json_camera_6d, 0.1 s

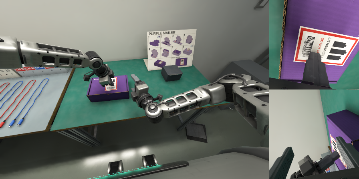R -6 -33 491, -38 -59 72, 2 77 64, 80. L -142 -34 573, 16 43 89, -16 -88 45, 0. Base. Head -9 50. Camera 517, 0 -64 -77
{"right": {"position": [-0.006, -0.033, 0.491], "rotation": [0.926, -0.257, 0.278, 0.022, 0.768, 0.640], "gripper": 0.080}, "left": {"position": [-0.142, -0.034, 0.573], "rotation": [-0.974, 0.216, 0.069, -0.162, -0.877, 0.453], "gripper": 0.000}, "base": [0.000, 0.000, 0.000], "head": [-0.155, 0.871]}

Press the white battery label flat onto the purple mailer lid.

{"right": {"position": [-0.006, -0.033, 0.491], "rotation": [0.926, -0.257, 0.277, 0.022, 0.768, 0.640], "gripper": 0.080}, "left": {"position": [-0.140, -0.018, 0.567], "rotation": [-0.974, 0.217, 0.069, -0.163, -0.877, 0.453], "gripper": 0.000}, "base": [0.000, 0.000, 0.000], "head": [-0.155, 0.871]}
